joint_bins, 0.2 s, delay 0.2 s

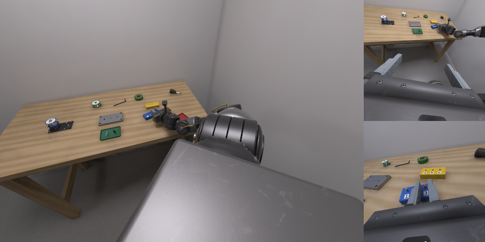R joints -8 60 -22 92 31 -30 -117, 525 -664 42, 85 -48 -24, -49 -87 0, 18. L joints 80 44 -55 140 -61 -6 -66, 426 64 318, 25 -80 -55, -95 -31 1, 110. Torso joints 745. Camera 83 -76 626, 29 -67 -69, -92 -39 0

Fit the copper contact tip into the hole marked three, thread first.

101 168 148 155 83 105 190 42 128 128 128 128 128 128 128 255 128
